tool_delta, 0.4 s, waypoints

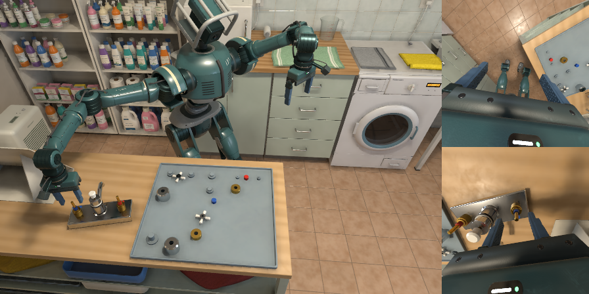R -552 859 668, 0 100 0, -99 0 -14, 53. L 281 645 991, 0 100 0, -75 0 -66, 110. Base. Camera 1837, -1 68 74, 100 2 0

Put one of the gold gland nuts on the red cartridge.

R520443447500500499500 L500500500 B500500500
